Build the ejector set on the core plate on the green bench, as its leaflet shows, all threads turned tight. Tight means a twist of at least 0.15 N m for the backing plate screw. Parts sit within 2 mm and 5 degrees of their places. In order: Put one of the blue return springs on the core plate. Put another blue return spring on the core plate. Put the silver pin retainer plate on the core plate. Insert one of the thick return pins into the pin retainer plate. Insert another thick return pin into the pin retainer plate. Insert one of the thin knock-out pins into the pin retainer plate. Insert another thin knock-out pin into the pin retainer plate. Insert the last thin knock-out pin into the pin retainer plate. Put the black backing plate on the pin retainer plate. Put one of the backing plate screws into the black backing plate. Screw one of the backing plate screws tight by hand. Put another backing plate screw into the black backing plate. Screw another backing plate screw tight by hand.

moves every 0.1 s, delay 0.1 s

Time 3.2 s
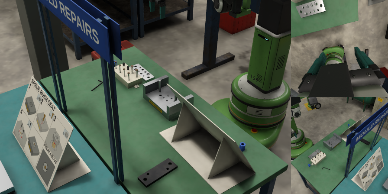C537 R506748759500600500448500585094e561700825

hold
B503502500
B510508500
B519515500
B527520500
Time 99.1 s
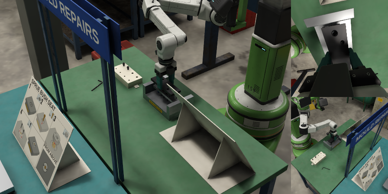C537 R515782636500600500417500444058e495707719

R501512500e499507497
R500513500e498510499
R500511501e499508498
R500507501e499506500
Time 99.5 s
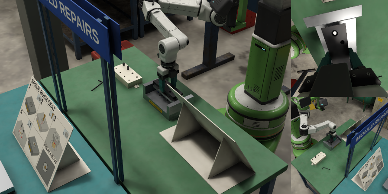C537 R516788637500600500417500444058e495710718

R500502501e500501499
R500499501e500499500
Re501497499
hold
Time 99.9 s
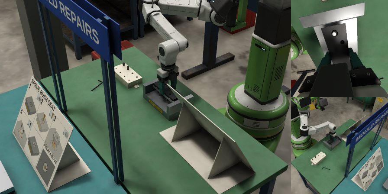C537 R516790637500600500417500444058e495712718

hold
R500500501500500500510
hold
hold
hold
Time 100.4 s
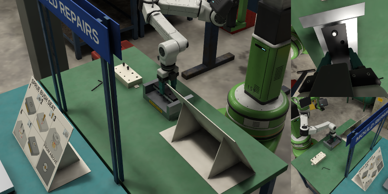C537 R516790637500600500417500444058e495711718

hold
hold
R501498500
R501491500
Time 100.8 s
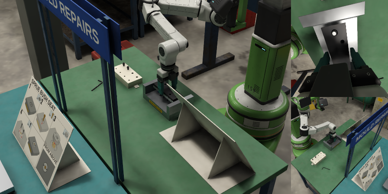C537 R516790637500600500417500444068e495711718

R499481501500499500500
R496471505500496500500
R491467511500492500460
R482478522500485500460e506485528
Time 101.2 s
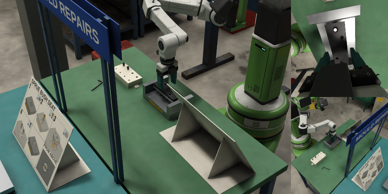C537 R515781639500600500420500441068e496707720

R474493533500478500460
R469503540500473500460
R467507541500471500467
R467508541501471500500e511508541
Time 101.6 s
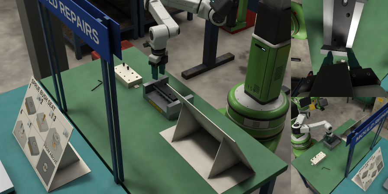C537 R504779653500600499444500417042e499705736

R467508541501471500500e513505539
R467508542500471500500e514508536
R467508542500471500500e515508535
R467508541500471500500e515507531
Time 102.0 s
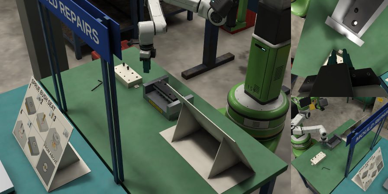C537 R490782671501600500484500401022e504709753

R466508541500471501500e515507528
R466508541500471501500e514507524
R467508541500471500500e513507521
R469508538500473500500e511507517
